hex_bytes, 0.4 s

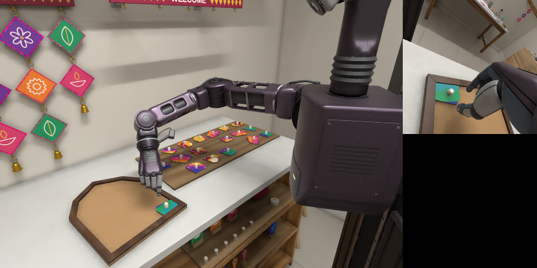R -138 424 573, 1 100 -4, 26 -4 -97, 14, tips 13 21 105, 13 58 106, 6 36 62, -8 34 55, -18 33 50. Base. Camera 1255, -1 40 91, 100 3 0

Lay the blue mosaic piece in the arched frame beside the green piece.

82676D7FE7FC7F5938D21800800800800800800800800800800800800800800800800800800
